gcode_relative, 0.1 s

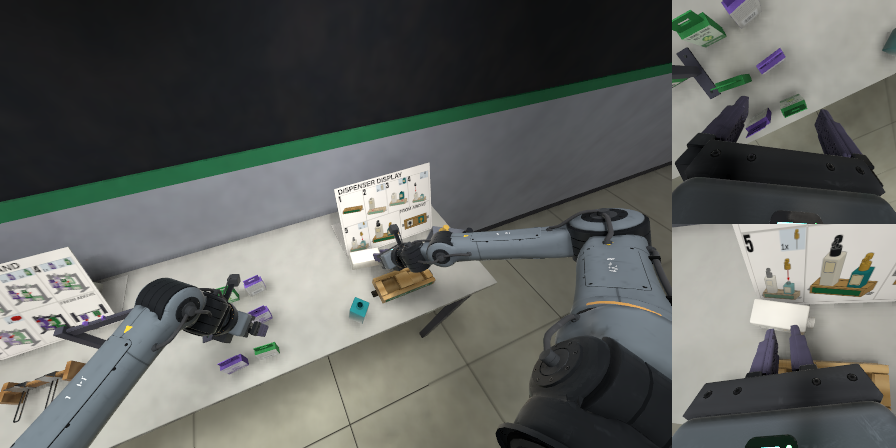R 441 -480 129, 59 -11 -80, -20 -98 -1, 20. L 524 -9 198, 8 -17 -98, -86 -51 2, 94. Base. Camera 215 -52 879, 46 -43 -78, -68 -73 0

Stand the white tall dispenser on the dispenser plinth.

T1 G91 G1 X6.3 Y-8.8 Z-3.3 A1.5 B4.9 C-5.3 S60.4
